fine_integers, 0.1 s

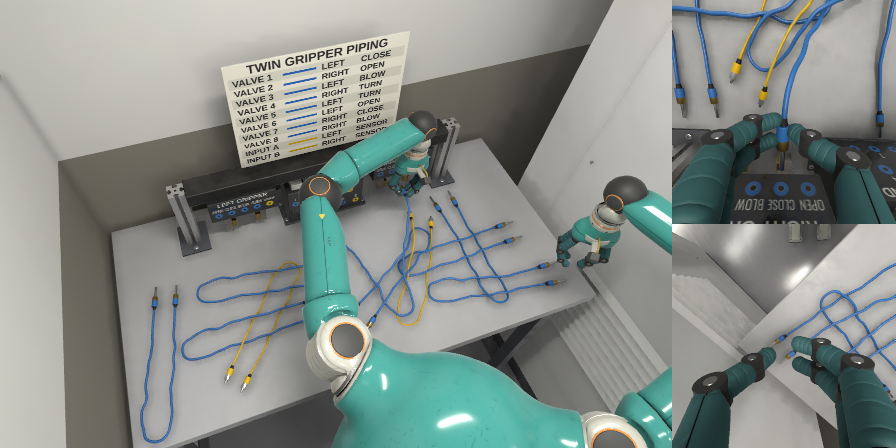R 498 -187 208, -1 -3 -100, 1 100 -3, 15, tips 0 -17 146, 12 15 146, -12 15 146. L 615 239 132, -2 2 -100, -65 76 3, 6, tips 0 12 145, 12 -10 146, -12 -13 147. Base. Camera -222 146 1128, 55 19 -82, 35 -94 2
49813,-18702,20764,-198,-31359,428,1486,0,-1656,14585,1152,1541,14625,-1152,1540,14625,61540,23919,13227,10835,-29353,-476,619,0,1168,14498,1152,-1027,14619,-1151,-1297,14654,0,0,0

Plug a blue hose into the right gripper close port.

49798,-18678,20796,-195,-31365,419,1505,0,-1651,14590,1152,1508,14599,-1151,1508,14599,61623,23934,13242,10875,-29368,-466,0,0,-248,13856,1151,54,14198,-1152,-55,14179,-9,2,2
